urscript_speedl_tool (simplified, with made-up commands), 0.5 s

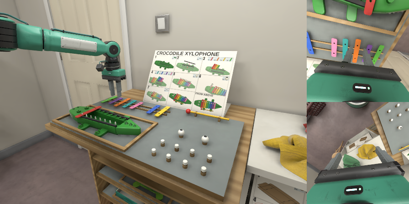R 317 55 214, 0 100 0, -57 0 82, 110. L -192 253 780, 0 100 0, -86 0 51, 32. Base. Camera 336, -1 36 93, 100 4 0

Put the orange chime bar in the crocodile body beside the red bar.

right: speedl(in_tool([0.001, 0.000, 0.000, 0.00, 0.00, 0.00]), a=5)
right: rq_move(0)
left: speedl(in_tool([-0.063, -0.004, 0.040, 0.00, 0.00, -0.02]), a=5)
left: rq_move(180)
set_base([0.000, 0.000, 0.000])
